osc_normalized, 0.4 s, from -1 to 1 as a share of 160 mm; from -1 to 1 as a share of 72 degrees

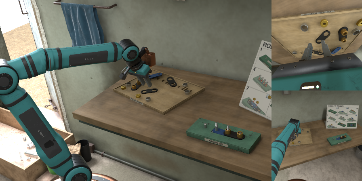R 507 -61 941, 37 6 -93, -17 98 0, 31. Camera -495 -1451 1809, 49 74 -46, 78 -61 -14

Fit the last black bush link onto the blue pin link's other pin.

[0.012, 0.496, -0.094, -0.005, 0.003, 0.072, 0.43]
